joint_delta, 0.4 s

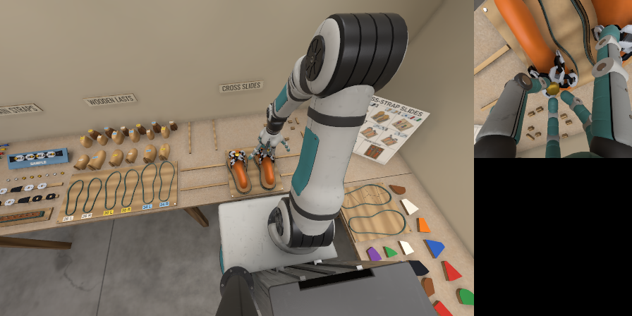R joints 7 22 130 1 27 -13, 452 -43 121, 0 0 -100, 100 9 0, 26, tips 0 -21 147, 99 -32 141, 12 17 147, -12 17 147, -98 -32 141. Torso joints 773. Base. Camera 8 177 862, 49 -7 -87, -15 -99 0

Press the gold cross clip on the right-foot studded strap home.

R495495477498528511509t500496500i512496490m503503500r497504500l487496489 B500500500
